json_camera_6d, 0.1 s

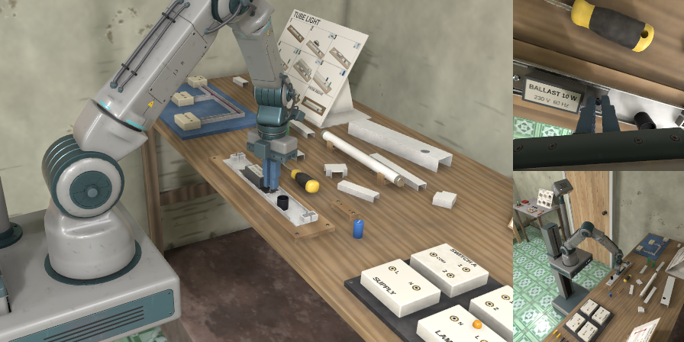R 34 26 1394, 0 90 44, 77 29 -58, 8. Base. Camera 1528, 1 -90 -44
{"arm": {"position": [0.034, 0.026, 1.394], "rotation": [0.642, -0.334, 0.690, 0.767, 0.285, -0.575], "gripper": 0.008}, "base": [0.000, 0.000, 0.000]}

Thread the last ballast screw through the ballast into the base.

{"arm": {"position": [0.034, 0.029, 1.394], "rotation": [0.642, -0.331, 0.692, 0.767, 0.285, -0.575], "gripper": 0.007}, "base": [0.000, 0.000, 0.000]}
